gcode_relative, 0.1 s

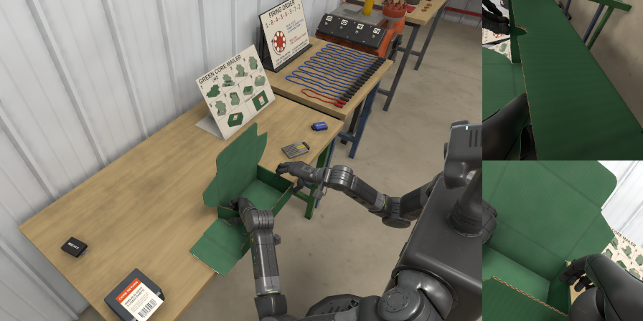R 511 -121 878, 45 9 -89, 89 -3 45, 63, tips 15 9 125, 21 85 126, 4 88 124, -12 84 122, -27 87 110. L 592 88 821, 63 27 -73, -30 95 9, 0, tips 14 -38 124, 21 -50 125, 3 -49 124, -13 -47 121, -27 -47 109. Base. Camera 152 605 1796, 43 -56 -71, -79 -61 0

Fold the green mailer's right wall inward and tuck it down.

T1 G91 G1 X-0.3 Y-0.5 Z0.9 A0.0 B0.0 C0.0 S45.7
T2 G91 G1 X1.1 Y-0.6 Z3.0
